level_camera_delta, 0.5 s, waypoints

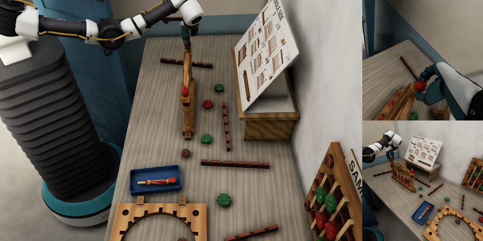R -23 779 1196, 0 100 0, -12 0 99, 28, tips 16 23 124, 24 66 125, 6 66 125, -10 40 64, -21 39 58. Base. Camera 1024, -5 73 68, 100 6 0

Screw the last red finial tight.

R499500499499570500483t501509498i499494498m500494498r500500500l501500499 B500500500
